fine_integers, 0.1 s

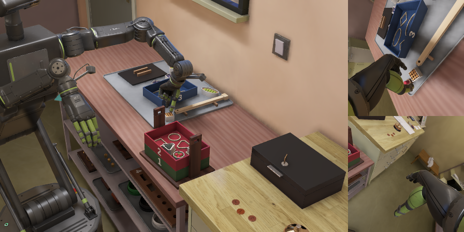R 559 -29 274, 0 0 -100, 100 0 0, 96, tips 15 -12 123, 21 106 124, 4 106 125, -13 107 122, -28 104 102. L 347 496 69, 8 -34 -94, 90 -38 22, 31, tips 15 -15 124, 15 -78 126, 6 -43 74, -10 -40 66, -22 -39 60. Base. Camera 1657 -608 1108, -64 55 -54, 65 76 0
55944,-2905,27395,-22218,-22209,45,9600,1495,-1205,12306,2111,10566,12424,395,10633,12532,-1254,10669,12162,-2815,10436,10223,34716,49628,6946,23557,15079,-1623,3078,1476,-1498,12439,1507,-7808,12551,618,-4344,7395,-1000,-4019,6648,-2153,-3892,6008,0,0,0

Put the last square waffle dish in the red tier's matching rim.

55948,-2906,27390,-22211,-22206,52,9600,1492,-1200,12307,2112,10562,12425,393,10631,12533,-1256,10666,12164,-2816,10434,10224,34703,49627,6401,23559,15077,-1624,3059,1485,-1465,12438,1509,-7826,12552,616,-4346,7388,-1075,-4029,6606,-2138,-3871,5973,10,0,-2
